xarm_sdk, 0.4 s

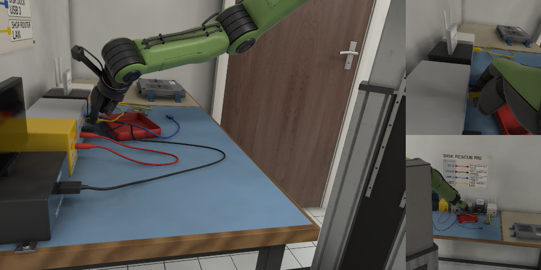R 340 -677 40, 22 -41 -88, -84 -54 4, 0, tips 4 47 119, 15 65 126, 6 46 62, -11 44 56. Base. Camera 814 -99 268, -83 -45 -33, -51 86 10
arm.set_servo_cartesian([340.5, -677.3, 40.2, 177.5, -27.9, -56.3])
arm.set_gripper_position(0)
arm.move_thumb(4.3, 46.6, 118.8)
arm.move_index(15.0, 65.5, 125.8)
arm.move_middle(6.0, 45.5, 62.4)
arm.move_ring(-10.6, 43.6, 55.8)
base.move(0.0, 0.0, 0.0)

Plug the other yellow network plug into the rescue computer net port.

arm.set_servo_cartesian([333.4, -676.8, 40.7, 176.4, -28.7, -56.1])
arm.move_thumb(4.5, 45.1, 119.0)
arm.move_index(15.3, 68.1, 125.8)
arm.move_middle(6.0, 45.6, 62.4)
base.move(0.2, 0.0, 0.1)
